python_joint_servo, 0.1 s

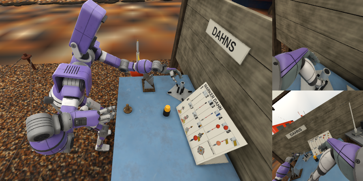R joints 17 56 88 115 117 -105 57, 262 -402 1206, 27 84 -47, 95 -31 0, 96, tips 15 -12 123, 21 106 124, 4 106 125, -13 107 122. L joints 80 8 -31 65 4 -51 94, 780 74 934, 55 -56 -61, -71 -70 0, 56, tips 15 -11 125, 23 -82 126, 6 -82 126, -10 -40 66. Torso joints 399. Base. Camera 408 -766 1658, 2 71 -71, 100 -4 -2
right.servo_j([0.300, 0.976, 1.536, 2.012, 2.036, -1.830, 1.000])
right.gripper.move(0.096)
right.move_thumb(0.015, -0.012, 0.123)
right.move_index(0.021, 0.106, 0.124)
right.move_middle(0.004, 0.106, 0.125)
right.move_ring(-0.013, 0.107, 0.122)
left.servo_j([1.389, 0.143, -0.544, 1.128, 0.073, -0.896, 1.635])
left.gripper.move(0.056)
left.move_thumb(0.015, -0.011, 0.125)
left.move_index(0.023, -0.082, 0.126)
left.move_middle(0.006, -0.082, 0.126)
left.move_ring(-0.010, -0.040, 0.066)
torso.move(0.399)
base.move(0.000, 0.000, 0.000)

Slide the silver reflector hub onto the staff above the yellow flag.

left.servo_j([1.436, 0.072, -0.553, 0.946, 0.027, -0.790, 1.658])
